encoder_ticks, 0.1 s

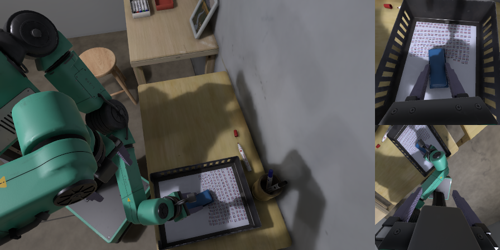R joints 120 8 -108 79 -58 84 -115, 385 68 403, 0 0 -100, 0 -100 0, 80. L joints 32 3 -58 47 -5 -76 -70, 534 179 38, 31 50 -81, 85 -53 0, 39. Torso joints 859. Camera 584 57 854, -27 39 -88, 83 55 -1
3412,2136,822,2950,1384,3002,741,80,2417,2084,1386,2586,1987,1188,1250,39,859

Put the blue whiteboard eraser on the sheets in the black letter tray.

3412,2136,822,2950,1384,3002,741,80,2416,2084,1385,2584,1988,1192,1252,0,859
